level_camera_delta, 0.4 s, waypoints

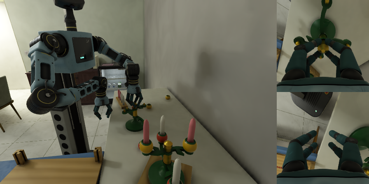R -231 435 751, -1 100 0, 92 1 40, 30, tips 19 -23 131, 19 23 131, -19 23 131, -19 -23 131. L -33 372 774, 1 100 0, 79 0 61, 6, tips 19 12 131, 19 -10 131, -19 -10 131, -19 13 131. Base. Camera 532, -1 35 94, 100 2 0

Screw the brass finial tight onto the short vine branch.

R500500500500500500499t500500500i500500500m500501500r500500500 L500502500500619500494t500488496i500515493m500513494r500483493 B500500500
